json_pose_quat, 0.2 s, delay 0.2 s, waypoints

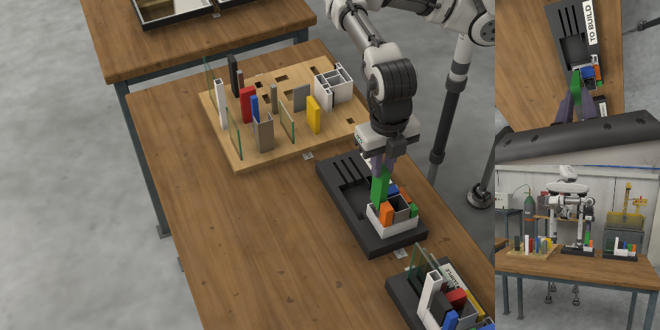R 675 213 183, 0 -1 -100, -99 13 0, 16. Base. Camera 1192 811 1071, -25 -62 -74, -89 45 -8
{"arm": {"position": [0.675, 0.213, 0.183], "rotation": [0.003, 0.661, -0.750, 0.002], "gripper": 0.016}, "base": [0.000, 0.000, 0.000]}

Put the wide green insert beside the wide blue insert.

{"arm": {"position": [0.675, 0.213, 0.170], "rotation": [0.005, 0.661, -0.751, -0.001], "gripper": 0.000}}
